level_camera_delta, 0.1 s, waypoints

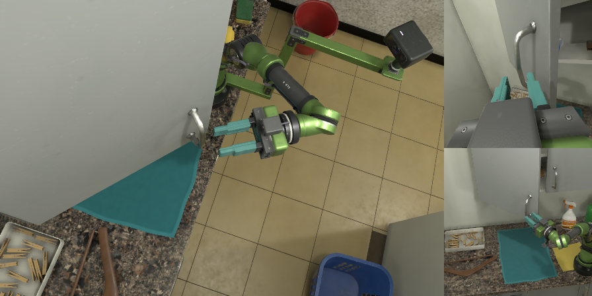R 76 740 251, -97 0 -24, -24 0 97, 34. Camera 1374, 10 95 30, 99 -10 0

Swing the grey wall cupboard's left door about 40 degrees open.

R548500498500491500501
